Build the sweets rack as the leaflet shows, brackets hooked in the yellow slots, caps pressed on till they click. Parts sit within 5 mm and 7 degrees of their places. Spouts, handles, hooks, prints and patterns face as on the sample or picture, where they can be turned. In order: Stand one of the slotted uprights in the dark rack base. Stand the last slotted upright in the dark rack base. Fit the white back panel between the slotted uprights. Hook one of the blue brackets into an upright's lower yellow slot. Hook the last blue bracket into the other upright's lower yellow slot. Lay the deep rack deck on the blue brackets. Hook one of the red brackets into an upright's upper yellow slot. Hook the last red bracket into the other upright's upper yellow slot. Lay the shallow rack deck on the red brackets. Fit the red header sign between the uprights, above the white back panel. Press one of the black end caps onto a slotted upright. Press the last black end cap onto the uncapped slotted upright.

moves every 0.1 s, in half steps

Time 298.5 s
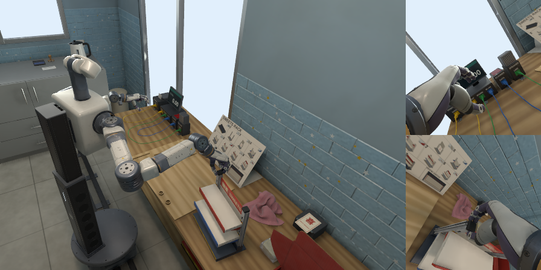C535 R539716492512598483591496541026t512526624i524567625m508569625r490543556l478542551e445683443 L408743693558579518428561467070t515495625i524411626m507411625r490460566l478461560e292742643

Rt502483499i500516500m499515500r500497503l500498504
Rt503483499i499510500m499509500r500498506l501497504
Rt502493500m499504500r500500504l501499505
Rt501501501r500500503
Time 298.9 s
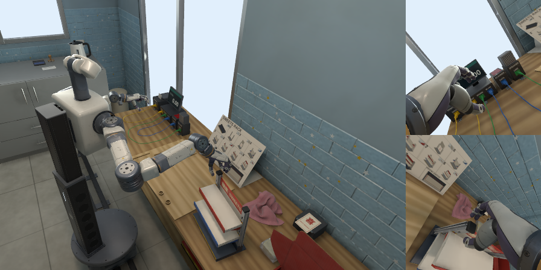C535 R539716492512598483591496541053t515511624i523579625m507580625r490541562l478539556e445683443 L408743693558579518428561467070t515495625i524411626m507411625r490460566l478461560e292742643

Rt500504501r500500502l500500503
Rr500500502
Rr500500502l500500502
R500488500r500500502l501500501
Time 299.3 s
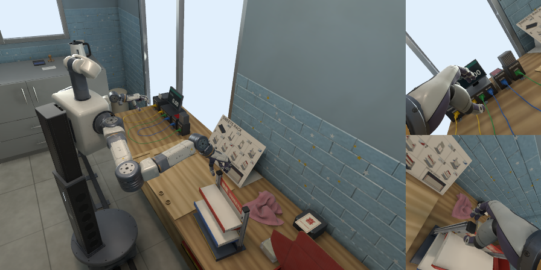C535 R539716492512598483591496541050t515514624i523579625m507580625r490541564l478539559e445683443 L408743693558579518428561467070t515495625i524411626m507411625r490460566l478461560e292742643

R500464500l501500501
R496442489502500500500r500500501
R491430465510498500500
R483432438518498500500e468518486
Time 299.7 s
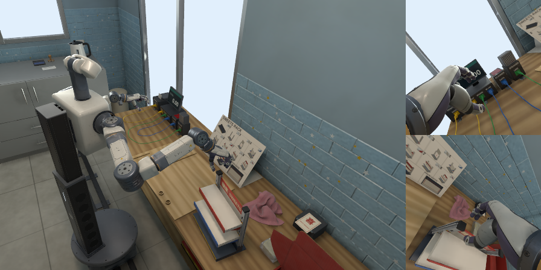C535 R538704488512598487591494541050t515514625i523579625m507580625r490541566l479539560e444683442 L409743694558579518428561467070t515495625i524411626m507411625r490460566l478461560e292742643

R478450417526498499500e455532483
R476468417526496499500
R481480430522496499500
R489488455514498499500
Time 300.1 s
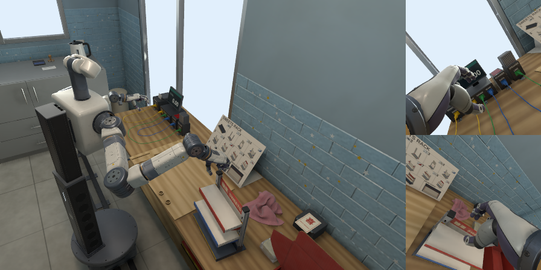C535 R534698473513599504590486541050t515514625i523579625m507580625r490541566l479539560e436688439 L408743693558579518428561467070t515495625i524411626m507411625r490460566l478461560e292742643

R496494480
R499498494502500500500
hold
hold
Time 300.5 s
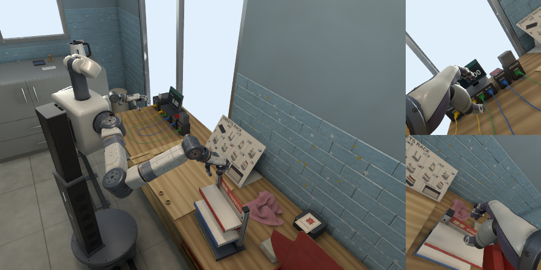C535 R533698472514599506590485541050t515514625i523579625m507580625r490541566l479539560e435689439 L408743693558579518428561467070t515495625i524411626m507411625r490460566l478461560e292742643

hold
hold
hold
hold
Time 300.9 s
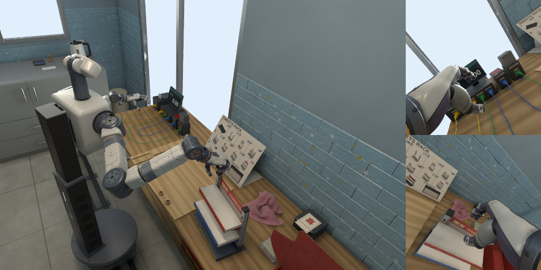C535 R533698472514599506590485541050t515514625i523579625m507580625r490541566l479539560e435689439 L408743693558579518428561467070t515495625i524411626m507411625r490460566l478461560e292742643

hold
hold
hold
hold
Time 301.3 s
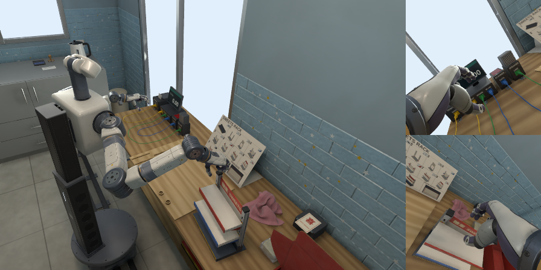C535 R533698472514599506590485541050t515514625i523579625m507580625r490541566l479539560e435689439 L408743693558579518428561467070t515495625i524411626m507411625r490460566l478461560e292742643

done
